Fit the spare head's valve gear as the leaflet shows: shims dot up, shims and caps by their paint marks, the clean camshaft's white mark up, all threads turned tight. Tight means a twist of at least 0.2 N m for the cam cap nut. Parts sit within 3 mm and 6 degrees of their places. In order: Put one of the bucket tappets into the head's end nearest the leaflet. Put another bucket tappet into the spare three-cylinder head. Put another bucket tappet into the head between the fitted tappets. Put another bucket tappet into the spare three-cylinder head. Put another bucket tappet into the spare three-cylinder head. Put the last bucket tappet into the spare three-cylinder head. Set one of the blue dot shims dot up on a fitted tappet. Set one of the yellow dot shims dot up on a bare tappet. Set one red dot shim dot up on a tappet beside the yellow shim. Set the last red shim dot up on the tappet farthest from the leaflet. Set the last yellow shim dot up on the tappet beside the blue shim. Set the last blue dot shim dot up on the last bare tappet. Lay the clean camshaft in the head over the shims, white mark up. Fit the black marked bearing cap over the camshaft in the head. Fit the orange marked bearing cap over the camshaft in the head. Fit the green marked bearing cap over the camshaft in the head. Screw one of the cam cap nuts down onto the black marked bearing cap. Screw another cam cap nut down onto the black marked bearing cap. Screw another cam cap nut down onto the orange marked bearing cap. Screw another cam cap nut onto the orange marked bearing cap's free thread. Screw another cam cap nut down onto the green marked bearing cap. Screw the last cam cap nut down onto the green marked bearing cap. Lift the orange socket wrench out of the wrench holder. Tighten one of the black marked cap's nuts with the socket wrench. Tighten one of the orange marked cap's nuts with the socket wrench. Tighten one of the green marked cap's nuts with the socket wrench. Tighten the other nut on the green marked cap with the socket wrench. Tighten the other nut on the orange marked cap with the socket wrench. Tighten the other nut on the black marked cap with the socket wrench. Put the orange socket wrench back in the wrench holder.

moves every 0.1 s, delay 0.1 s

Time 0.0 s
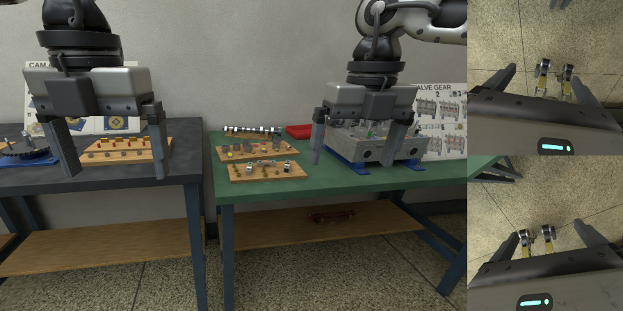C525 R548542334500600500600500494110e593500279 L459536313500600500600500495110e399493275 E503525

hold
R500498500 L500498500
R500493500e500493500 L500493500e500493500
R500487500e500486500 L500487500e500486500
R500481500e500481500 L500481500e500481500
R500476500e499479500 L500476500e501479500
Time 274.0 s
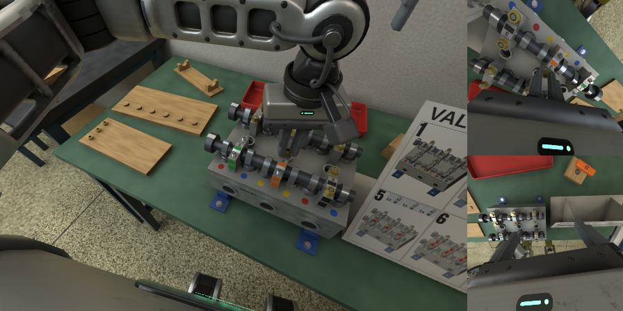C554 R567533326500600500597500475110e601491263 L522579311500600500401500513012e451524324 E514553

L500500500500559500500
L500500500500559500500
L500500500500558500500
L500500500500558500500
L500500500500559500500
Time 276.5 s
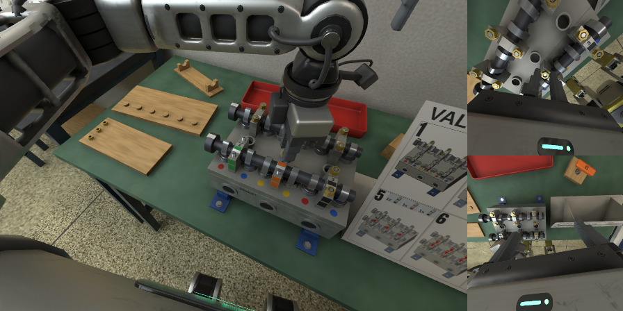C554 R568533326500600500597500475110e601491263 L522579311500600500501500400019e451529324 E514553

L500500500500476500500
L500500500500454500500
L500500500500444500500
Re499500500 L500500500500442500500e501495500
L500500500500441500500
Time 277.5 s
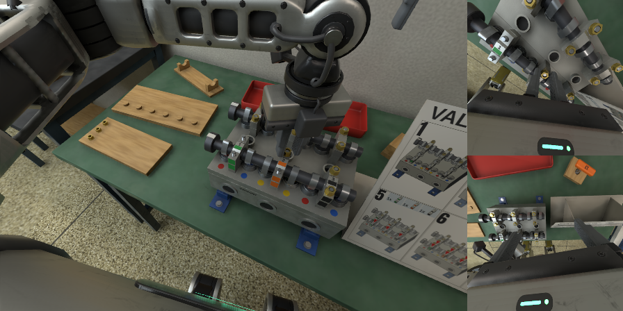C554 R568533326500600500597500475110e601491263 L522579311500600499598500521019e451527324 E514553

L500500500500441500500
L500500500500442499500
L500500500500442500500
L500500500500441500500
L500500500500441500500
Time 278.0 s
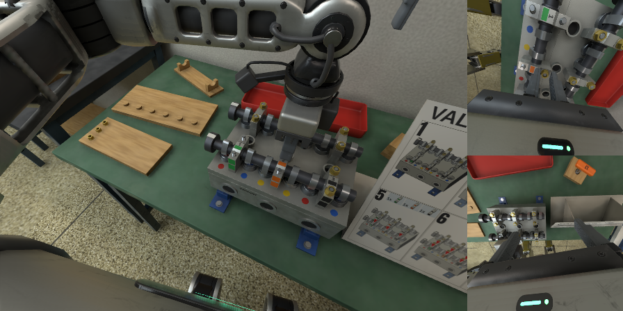C554 R568533326500600500597500475110e601491263 L523579311500600500527500596019e451526324 E514553

L499500500500441500500e498496500
L499500500500441500500
L500500500500441500500
L501500500500442500500
L501500500500442500500
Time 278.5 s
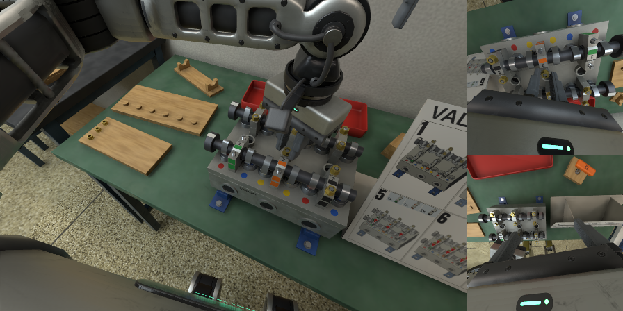C554 R568532326500600500597500475110e600491263 L522579311500600500427500568019e451525324 E514553

L500500500500441500500
L500500500500441500500
L500500500500441500500
L500500500500445500500e499495500
L500500500500466500500
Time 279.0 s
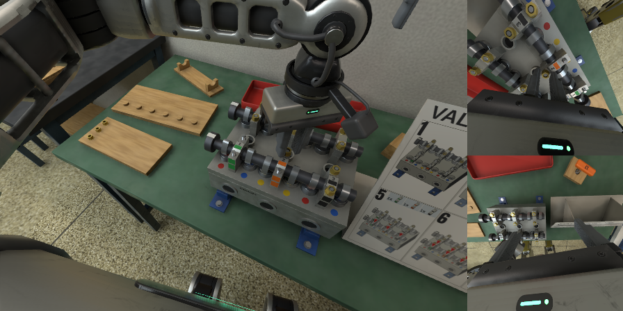C554 R567532326500600500597500475110e600491263 L523579311500600500406500467019e451524324 E514553

L500500500500487500500
L500500500500498500500
hold
L500500500500501500489
hold
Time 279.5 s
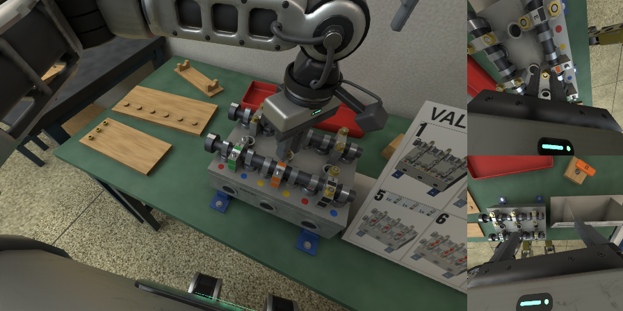C554 R568533326500600500597500475110e601491263 L522579311500600500414500449017e451523324 E514553

hold
hold
L500500500500504500496
L500500500500524500500
L500500500500546500500
L500500500500556500500
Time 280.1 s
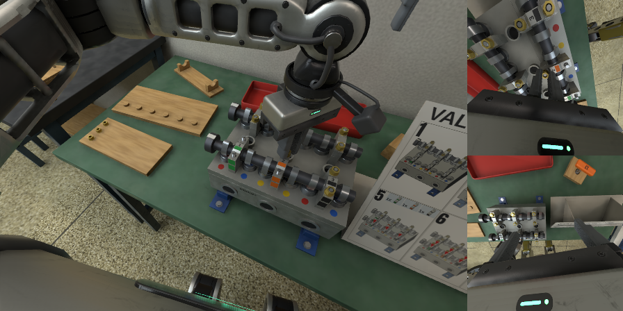C554 R568533326500600500597500475110e601491263 L522579311500600500407500462012e451523324 E514553

L500500500500558500500
L500500500500559500500
L500500500500559500500
L500500500500559500500
L500500500500559500500
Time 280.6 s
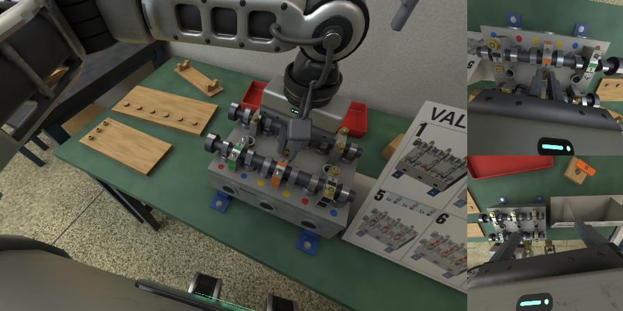C554 R568533326500600500597500475110e601491263 L522579311500600500422500563012e451525324 E514553

L500500500500559500500
L501500500500558500500
L501500500500558500500
L500500500500559500500
L500500500500559500500
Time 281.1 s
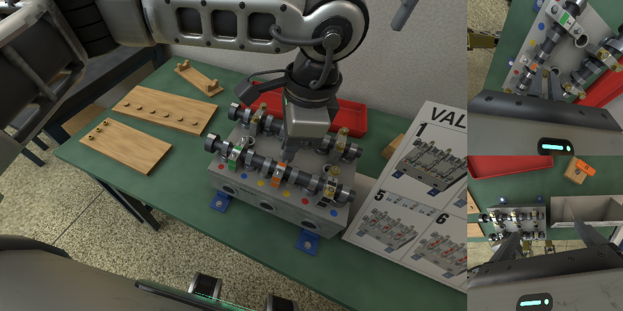C554 R568533326500600500597500475110e601491263 L522579311500600500520500598012e451526324 E514553

L500500500500559500500
L500500500500559500500
L500500500500559500500
L500500500500559500500
L500500500500559500500
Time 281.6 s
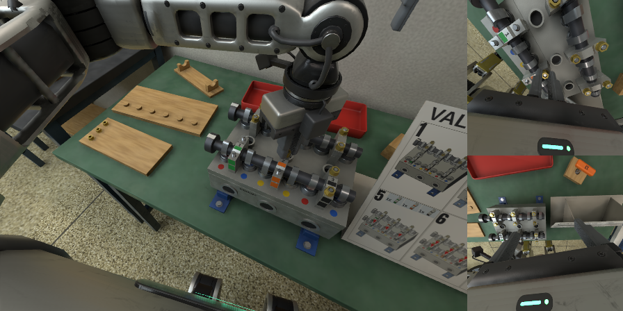C554 R567533326500600500597500475110e601491263 L522579311500600500596500527012e451528324 E514553

L500500500500558500500
L500500500500558500500
L500500500500559500500
L500500500500559500500
L500500500500559500500
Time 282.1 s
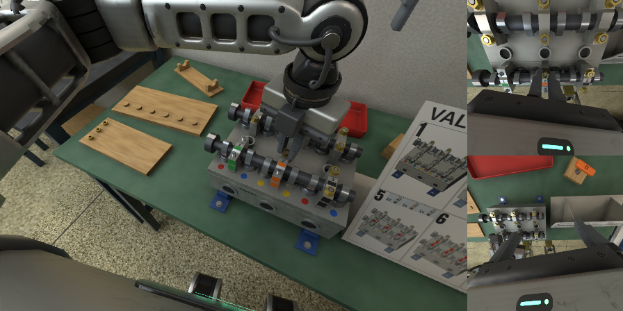C554 R568533326500600500597500475110e601491263 L522579311500600500569500428012e451528324 E514553

L500500500500555500500
L500500500500535500500
L500500500500513500510
L500500500500502500507
hold
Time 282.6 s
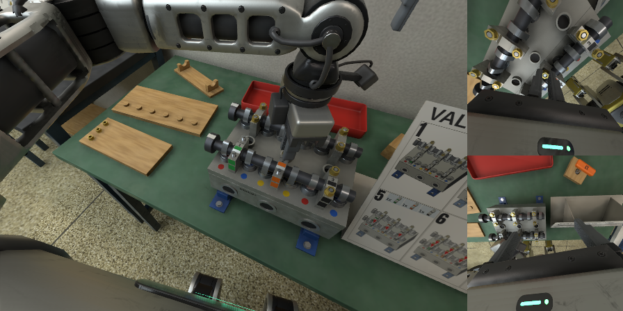C554 R568533326500600500597500475110e601491263 L522580311500600500501500400016e451529324 E514553

hold
L500500500500496500500
L500500500500475500500
L500500500500454500500
L500500500500444500500
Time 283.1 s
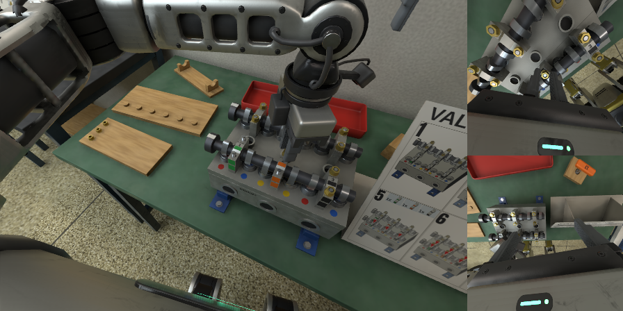C554 R568533326500600500597500475110e601491263 L522580311500600499516499401019e451529324 E514553

L500500500500441500500
L500500500500441500500
L500500500500441500500e499496500
L500500500500441500500
L500500500500441500500
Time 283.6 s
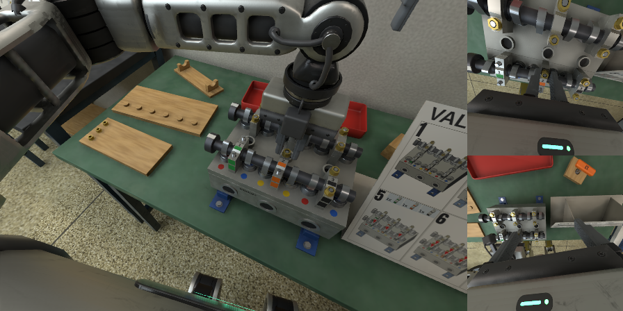C554 R568533326500600500597500475110e601491263 L522579311500600500594500467019e451528324 E514553

L500500500500442500500
L500500500500442500500
L500500500500441500500
L500500500500441499500
L500500500500441499500
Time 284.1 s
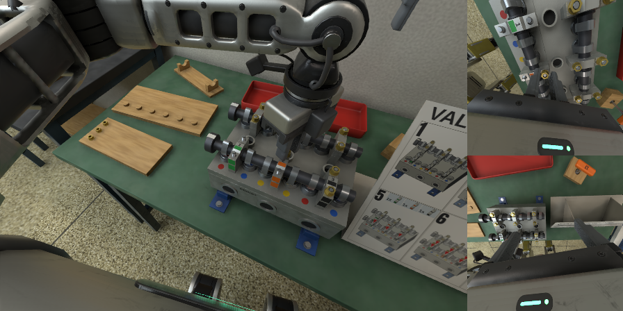C554 R568533326500600500597500475110e601491263 L522579311500600500573500568019e451527324 E514553

L500500500500441500500e499496500
L500500500500441500500
L500500500500442500500
L500500500500442500500
L500500500500441500500
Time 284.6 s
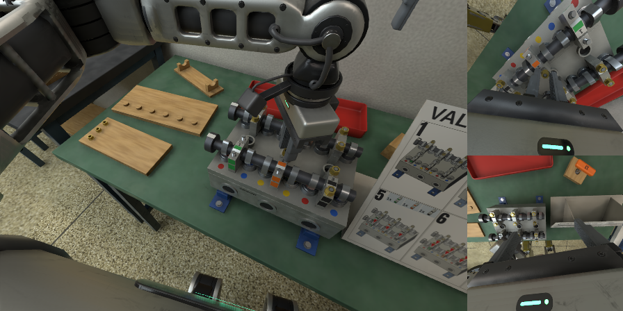C554 R568533326500600500597500475110e601491263 L522579311500600500473500596019e451526324 E514553

L500500500500441500500
L500500500500441500500
L500499500500441500500e499495500
L500499500500441500500
L500500500500442500500
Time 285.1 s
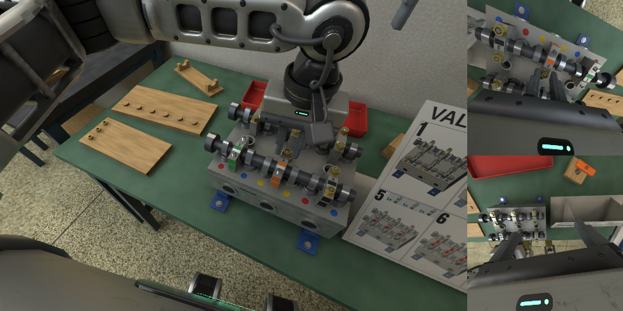C554 R567533326500600500597500475110e601491263 L522579311500600500402500520019e451525324 E514553

L500501500500446500500
L500500500500465500500
hold
hold
L500500500500500500500
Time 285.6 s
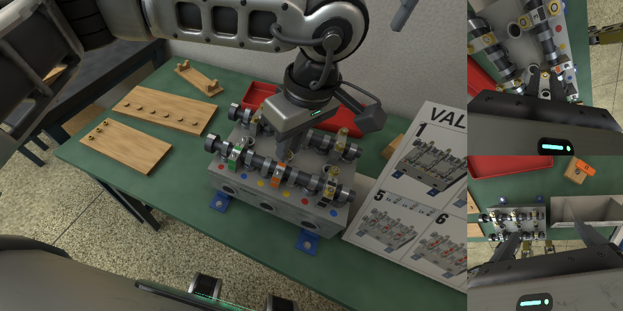C554 R568533326500600500597500475110e601491263 L522580311500600500414500449019e451524324 E514553

hold
hold
L500500500500500500489
hold
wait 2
L500500500500504500496
